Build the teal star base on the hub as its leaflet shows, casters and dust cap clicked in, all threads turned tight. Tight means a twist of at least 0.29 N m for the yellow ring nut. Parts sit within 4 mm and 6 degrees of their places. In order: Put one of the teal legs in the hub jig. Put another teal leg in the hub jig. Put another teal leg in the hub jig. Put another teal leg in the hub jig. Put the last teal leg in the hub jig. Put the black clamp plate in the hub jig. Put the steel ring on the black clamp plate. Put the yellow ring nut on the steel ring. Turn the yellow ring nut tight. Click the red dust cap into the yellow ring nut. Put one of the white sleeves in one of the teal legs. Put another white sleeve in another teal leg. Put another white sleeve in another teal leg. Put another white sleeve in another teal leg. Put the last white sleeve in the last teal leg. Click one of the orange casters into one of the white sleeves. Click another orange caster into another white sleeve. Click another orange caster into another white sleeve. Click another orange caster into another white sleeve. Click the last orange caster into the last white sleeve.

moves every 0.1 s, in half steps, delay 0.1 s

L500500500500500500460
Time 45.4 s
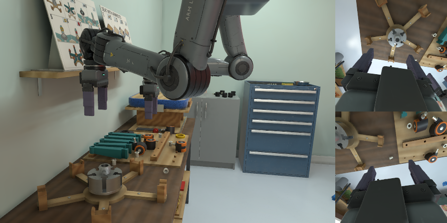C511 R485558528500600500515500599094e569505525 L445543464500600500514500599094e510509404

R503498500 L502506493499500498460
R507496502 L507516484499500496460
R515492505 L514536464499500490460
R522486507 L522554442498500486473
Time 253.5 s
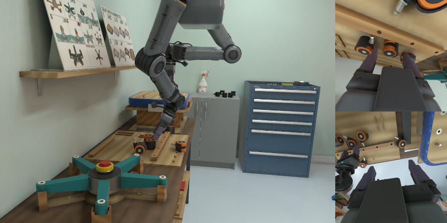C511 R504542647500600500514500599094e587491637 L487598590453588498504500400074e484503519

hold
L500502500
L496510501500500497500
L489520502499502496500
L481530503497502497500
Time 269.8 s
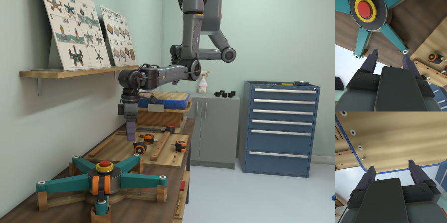C511 R515542721500600500514500599094e597491711 L468574503500600501483499598071e525512572

B500470500
B500480501
B500491501
hold
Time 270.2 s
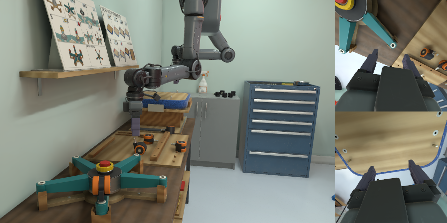C511 R517542735500600500514500599094e599491725 L470574517500600500483499598071e527512586

hold
hold
hold
hold
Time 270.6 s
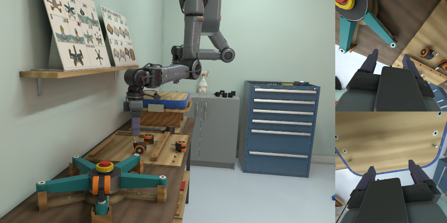C511 R517542734500600500514500599094e599491725 L470573516500600500482500598071e527512586

hold
L495494515500502497503
L486492536
L476500568502506493500
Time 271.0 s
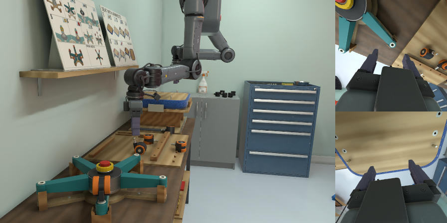C511 R517542734500600500514500599094e599491725 L470573517501600500483500599071e528512586

L470510594501510489500
L472518611501510486500
L475524619503512485500
L481528622503512485500
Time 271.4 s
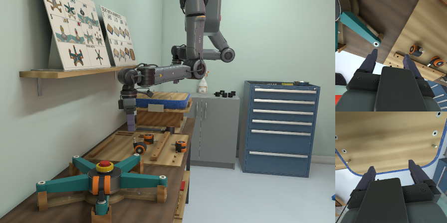C511 R517542735500600500514500599094e599491725 L464574537509600501489500599074e533511587

L489530623501512486500
L496532622501512486500
L499532622500512484500
L503532621500512484500
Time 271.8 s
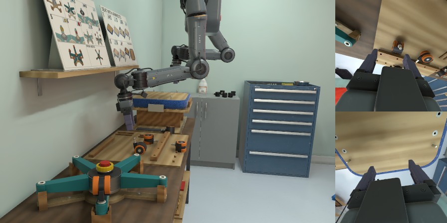C511 R517542735500600500514500599094e599491725 L461581564520598500498500600074e536511585

L512534619500512484500
L522538618501512483500
L529538617500512484500
L533536609500512487500
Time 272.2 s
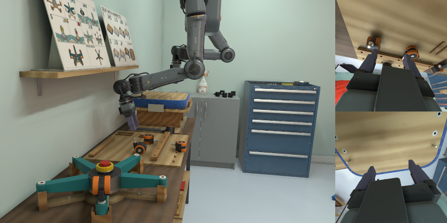C511 R517542735500600500514500599094e599491725 L463589590533595497508500600074e532512587

L538536594500510487500
L533530566499506490500
L523522539500504494500
L511512516
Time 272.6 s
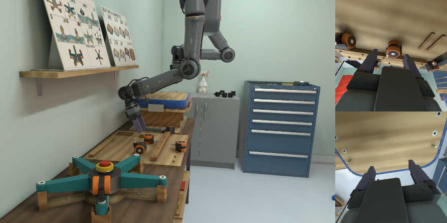C511 R517542735500600500514500599094e599491725 L470597611541591493515501599074e528511591

hold
hold
hold
hold
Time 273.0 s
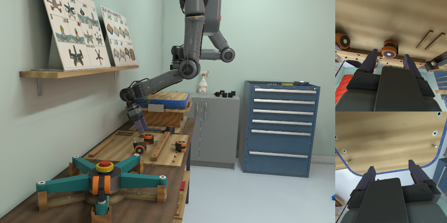C511 R517542735500600500514500599094e599491725 L471598613542591493516500599074e528511592

hold
L499500498
L497500497
hold
hold
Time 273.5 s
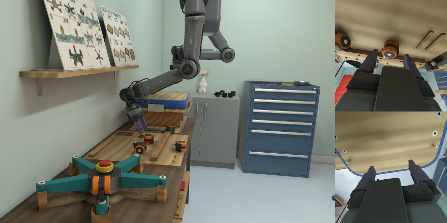C511 R517542735500600500514500599094e599491725 L471598613542591493516500599074e527511592

hold
L506510498500498500500
L513522494500496500500
L519534494500496500500
L520540496
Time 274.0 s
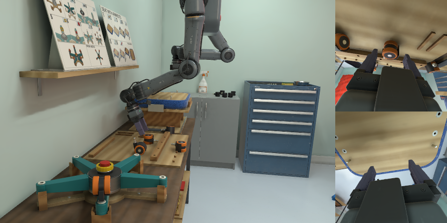C511 R517542735500600500514500599094e599491725 L472600612542591494515500599074e528511592

L516536497500498500500
L513526497
L507514499
hold
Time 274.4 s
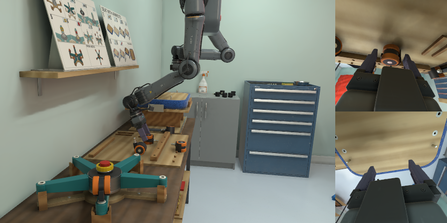C511 R517542735500600500514500599094e599491725 L476608611542591494513500599074e528511592

hold
L500500500500500500460
L500500500500500500460
L500500500500500500460
hold
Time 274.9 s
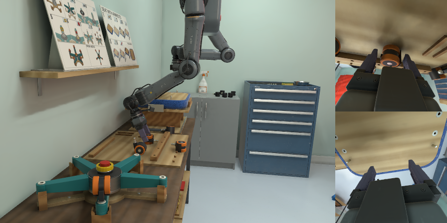C511 R517542735500600500514500599094e599491725 L477609611542591494513500599074e528511592

L500500500500500500460
L500500500500500500490
L500500500500500500490
L500500500500500500490
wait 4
L499484498
L499466496500498503500
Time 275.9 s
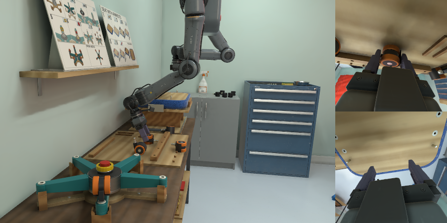C511 R517542735500600500514500599094e599491725 L477609611542591495513500599057e528511592

L497456479500490513500
L495452457502482524500
L490448430501470538500
L482446408499460551500
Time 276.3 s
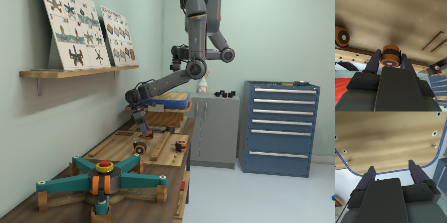C511 R517542735500600500514500599094e599491725 L476600607533594498506500600057e539511589

L480448391495454559500
L479450383488452563500
L478456376480450562500
L478460369477448562500
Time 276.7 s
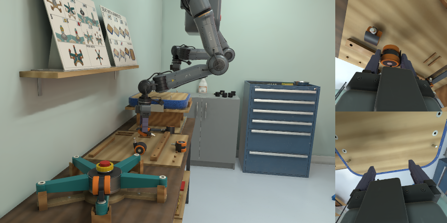C511 R517542735500600500514500599094e599491725 L472588583491600497472500596057e563505587

L479466365470448560500
L482470362463448558500
L485476360456448553500
L489482362452450546500
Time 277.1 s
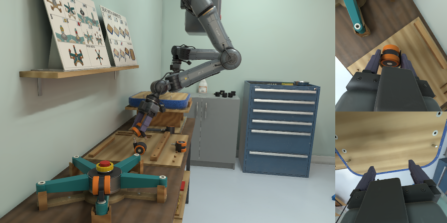C511 R517542735500600500514500599094e599491725 L469580554456583464437500578057e574499584

L491490376454454539500
L494496395459460529500
L496502427470474518500
L493506458484486509500
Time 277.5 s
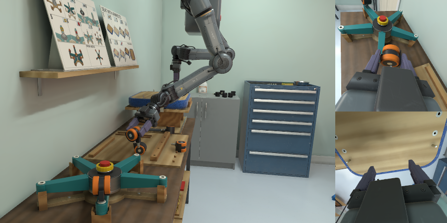C511 R517542735500600500514500599094e599491725 L468577526455550426414500551057e562505589

L497506481493492504500
L499502496
hold
hold
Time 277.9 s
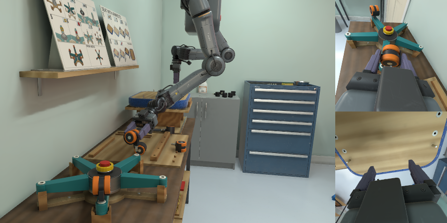C511 R517542735500600500514500599094e599491725 L467578520459542419411500545057e556507589

L500510500
L501518502
L501518502501500502500
L500516500
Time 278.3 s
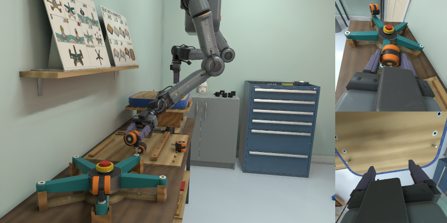C511 R517542735500600500514500599094e599491725 L467580520459542419411501545057e555507589

L500514500
L500510500
L500506500
hold
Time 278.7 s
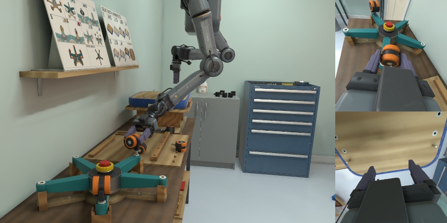C511 R517542735500600500514500599094e599491725 L467583520459542419411500545057e554508589

hold
L500512500
L500522500500500500514
L500516500
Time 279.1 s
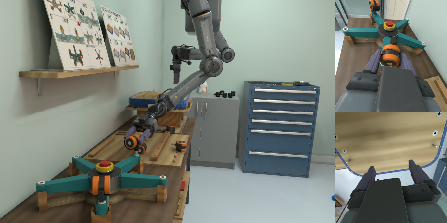C511 R517542735500600500514500599094e599491725 L467584520459543419411500545057e553508589

hold
hold
hold
hold
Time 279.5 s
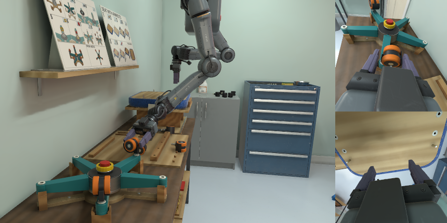C511 R517542735500600500514500599094e599491725 L467586520459542419411500545071e551509589

hold
L500502500510500494500
L500502500524500488500
L499502498543500476500
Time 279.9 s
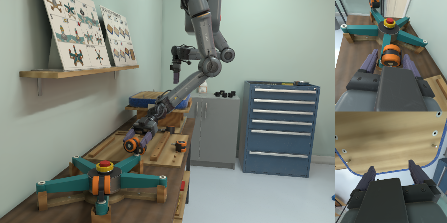C511 R517542735500600500514500599094e599491725 L467587520460546421411500545071e552508589

L499504498561500466500
L496504498569502464500
L497504500572502462500
L502502499571500460500
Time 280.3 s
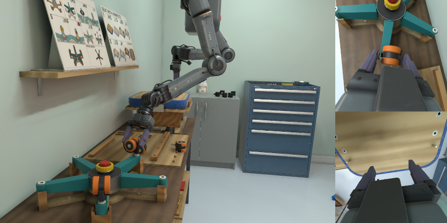C511 R517542735500600500514500599094e599491725 L467588520473581448411499545071e556507583

L503500500567500464500
L502502506553500473500
L501502507534500481460
L500502503518500490460
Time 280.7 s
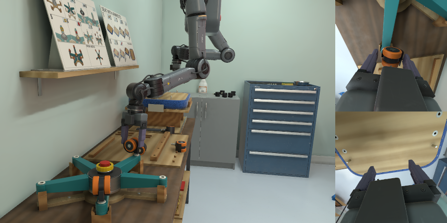C511 R517542734500600500514500599094e599491725 L467588520496600492411500546071e534511584

L500502500507500496460
hold
hold
L500500500498498501460
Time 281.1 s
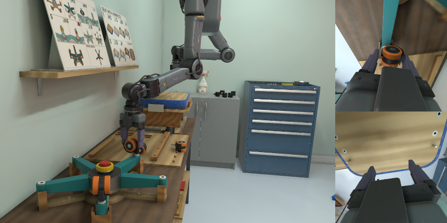C511 R517542735500600500514500599094e599491725 L467588520500600501411500546060e528511582

L500500500498500501490
L500500500500500500490
L500500500500500500490
hold
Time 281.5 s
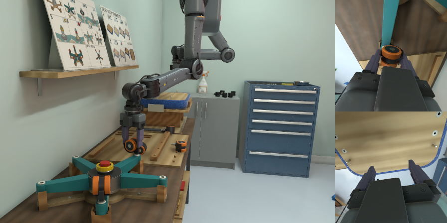C511 R517542735500600500514500599094e599491725 L467588520500600500411500545057e529511583

hold
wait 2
L499500498500486500500
L498500494500466500500
L497500490500440500500
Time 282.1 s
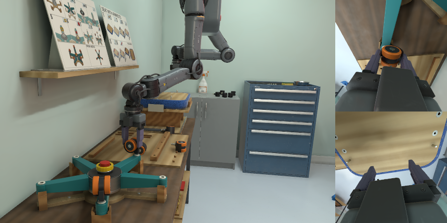C511 R517542735500600500514500599094e599491725 L467588520500600500408500538057e528511583

L498500486500416500500
L500500484500404500500
L503500482500400500500
L506500482500398500500
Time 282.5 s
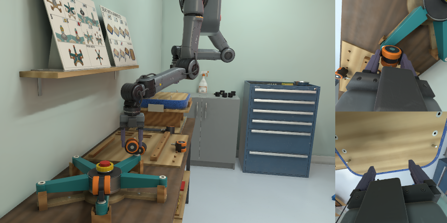C511 R517542735500600500514500599094e599491725 L467588517500600500403500474057e524511584

L508500485500400500500
L509500489499412498500
L509500492499430498500
L506504495500458500500
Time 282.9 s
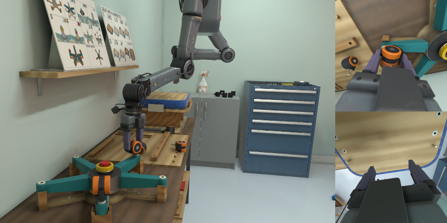C511 R517542735500600500514500599094e599491725 L469588514500600500444500417057e518511585

L503510497500482500500
L502518499
L500524500
L501524502
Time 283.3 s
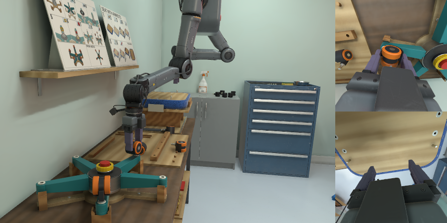C511 R517542735500600500514500599094e599491725 L469588514500600501456501410057e516510584

hold
L501512502
L500504500
L500500500
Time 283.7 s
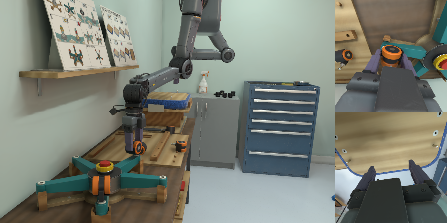C511 R517542734500600500514500599094e599491725 L469588514500600501456501410057e516511584

hold
hold
hold
L499496498
L499494498
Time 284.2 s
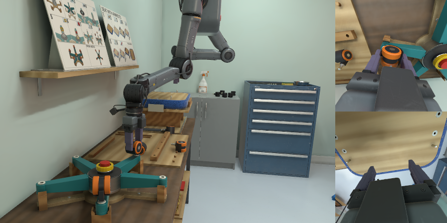C511 R517542735500600500514500599094e599491725 L469588514500600500456500410057e517511585

L500494497
L500496500498502501490
L500498500498500501490
L499496498498500501490
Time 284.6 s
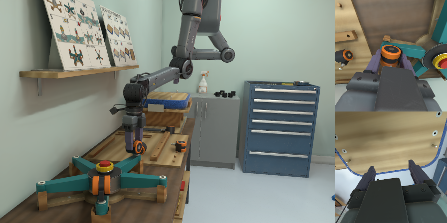C511 R517542735500600500514500599094e599491725 L470588514500600500456500410054e517511584

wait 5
L500494500
hold
hold
L500494500498500501517
hold
hold
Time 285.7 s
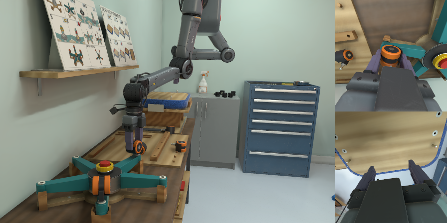C511 R517542735500600500514500599094e599491725 L470588514500600501456501410054e517511584

hold
hold
hold
hold
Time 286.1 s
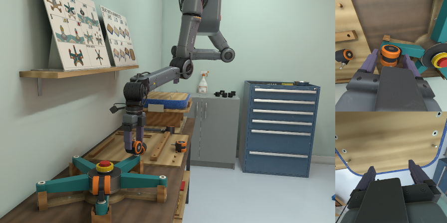C511 R517542735500600500514500599094e599491725 L470587513500600500456500410071e517511585

hold
L498482501
L498462501500502500503
L500446506499508498500
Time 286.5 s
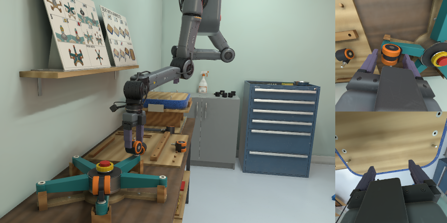C511 R517542735500600500514500599094e599491725 L469584514500600500455500410071e518511585

L500440518499518498500
L500450543499540498500
L498466568499564498500
L501484584499578496500
